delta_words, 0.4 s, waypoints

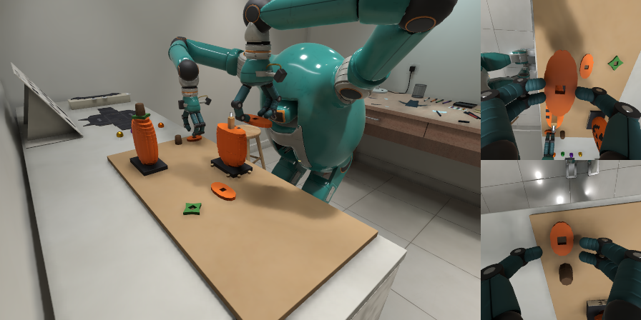R -180 362 974, 1 100 0, 58 0 -81, 51, tips 0 -35 132, 12 33 133, -12 34 133. L 41 203 648, 0 100 -1, -78 -1 -63, 40, tips 0 29 130, 12 -29 131, -12 -29 131. Base. Camera 1206, 1 44 90, 100 -1 0

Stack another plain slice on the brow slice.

R right 0 tipaway 0t500500500i500500500m500500500 L left 51 up 16 away 77 tipaway 0 close 15t500492497i500506498m500505499 B500500500
